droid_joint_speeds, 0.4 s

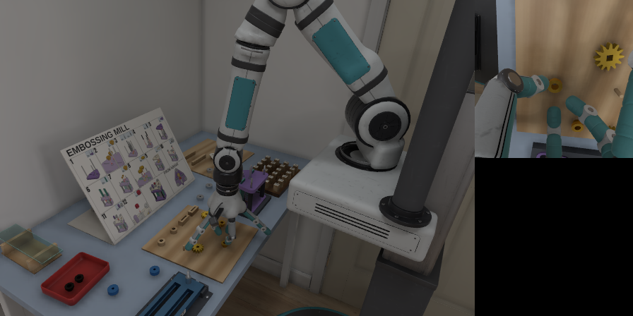R joints -31 35 136 1 9 68, 346 173 50, -1 0 -100, 79 -62 0, 30, tips 0 -23 147, 112 -37 129, 13 19 146, -13 19 146, -113 -36 129. Torso joints 721. Base. Camera -65 792 686, 47 -75 -46, -83 -55 5

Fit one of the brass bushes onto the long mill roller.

[0.00, 0.18, -0.06, 0.02, -0.12, -0.02, 0.81, 0.000, 0.000, 0.000, 0.000, 0.000, 0.000, 0.000, 0.000, 0.000, 0.000, 0.000, 0.000, 0.000, 0.000, 0.000, 0.000, 0.000, 0.000, 0.000]
